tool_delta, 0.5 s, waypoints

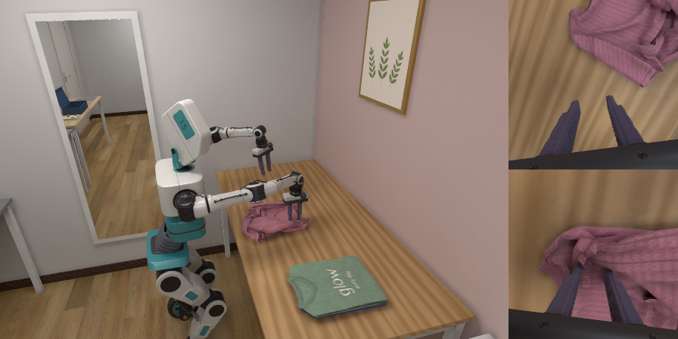R 195 1024 1503, 0 100 0, -97 0 -24, 39. L 49 853 1774, 13 99 3, -72 12 -68, 45. Base. Camera 1050, -1 43 90, 100 3 0

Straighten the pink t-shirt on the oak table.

R500500506 B500500500
